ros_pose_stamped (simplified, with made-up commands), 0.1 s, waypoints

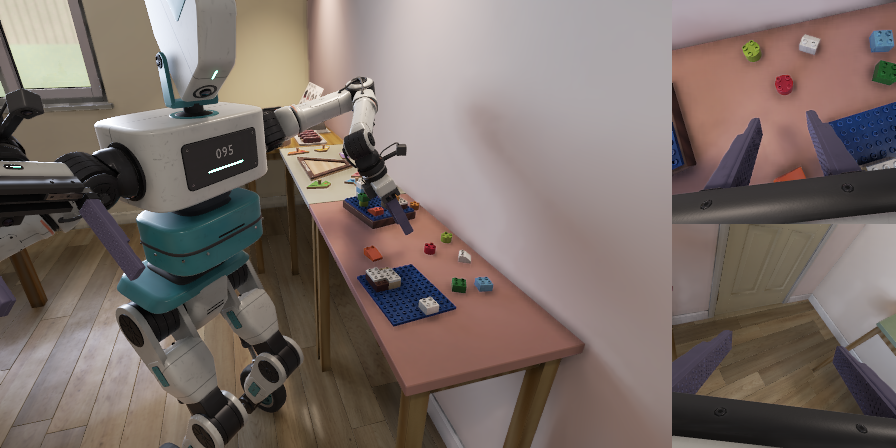R 357 -409 318, 82 -6 -56, 14 -94 31, 128. L 436 331 95, 36 34 -87, 69 -72 1, 57. Base. Camera 775 -547 554, -48 76 -44, 85 53 0
right_pose: {position: {x: 0.3575, y: -0.4089, z: 0.3179}, orientation: {x: 0.873, y: 0.137, z: 0.455, w: 0.108}}
right_gripper: {position: 0.1280}
left_pose: {position: {x: 0.4357, y: 0.3310, z: 0.0954}, orientation: {x: -0.897, y: -0.361, z: -0.240, w: 0.092}}
left_gripper: {position: 0.0566}
base: {forward: 0.0000, left: 0.0000, turn_left: 0.000}

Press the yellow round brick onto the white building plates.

right_pose: {position: {x: 0.3574, y: -0.4094, z: 0.3174}, orientation: {x: 0.873, y: 0.136, z: 0.455, w: 0.108}}
left_pose: {position: {x: 0.4132, y: 0.4232, z: 0.1054}, orientation: {x: -0.904, y: -0.339, z: -0.243, w: 0.091}}
base: {forward: 0.0002, left: 0.0000, turn_left: 0.000}
